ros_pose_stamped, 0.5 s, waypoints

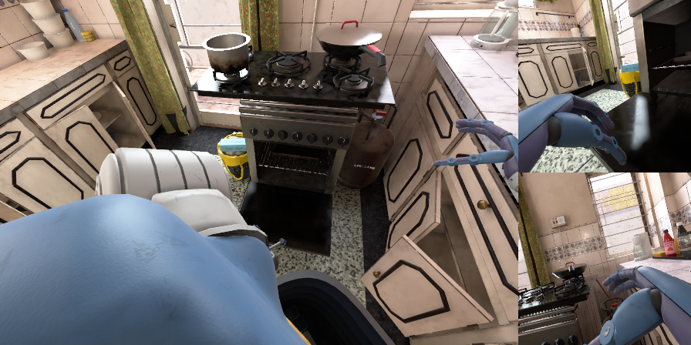R 707 200 924, -15 92 -37, 89 29 35, 116, tips 15 -27 139, 23 111 142, 6 111 142, -11 111 137. L 265 524 299, 43 44 -79, 36 -88 -30, 38, tips 15 -15 144, 23 -68 142, 6 -68 142, -10 -68 137. Camera 67 70 1344, 29 59 -75, 86 -51 -7
right_pose: {position: {x: 0.7070, y: 0.2002, z: 0.9240}, orientation: {x: -0.403, y: -0.723, z: -0.438, w: 0.351}}
right_gripper: {position: 0.1162}
right_thumb: {thumb_x: 0.0150, thumb_y: -0.0270, thumb_z: 0.1387}
right_index: {index_x: 0.0230, index_y: 0.1107, index_z: 0.1422}
right_middle: {middle_x: 0.0061, middle_y: 0.1110, middle_z: 0.1421}
right_ring: {ring_x: -0.0106, ring_y: 0.1115, ring_z: 0.1375}
left_pose: {position: {x: 0.2651, y: 0.5238, z: 0.2993}, orientation: {x: -0.935, y: -0.139, z: -0.261, w: 0.198}}
left_gripper: {position: 0.0376}
left_thumb: {thumb_x: 0.0150, thumb_y: -0.0153, thumb_z: 0.1443}
left_index: {index_x: 0.0231, index_y: -0.0677, index_z: 0.1425}
left_middle: {middle_x: 0.0060, middle_y: -0.0679, middle_z: 0.1419}
left_ring: {ring_x: -0.0103, ring_y: -0.0681, ring_z: 0.1374}

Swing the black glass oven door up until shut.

right_pose: {position: {x: 0.7071, y: 0.1997, z: 0.9240}, orientation: {x: -0.403, y: -0.723, z: -0.438, w: 0.351}}
left_pose: {position: {x: 0.2160, y: 0.4893, z: 0.2190}, orientation: {x: -0.910, y: -0.264, z: -0.280, w: 0.155}}
left_gripper: {position: 0.0370}
left_thumb: {thumb_x: 0.0151, thumb_y: -0.0155, thumb_z: 0.1448}
left_index: {index_x: 0.0227, index_y: -0.0683, index_z: 0.1419}
left_middle: {middle_x: 0.0060, middle_y: -0.0679, middle_z: 0.1417}
left_ring: {ring_x: -0.0104, ring_y: -0.0685, ring_z: 0.1375}
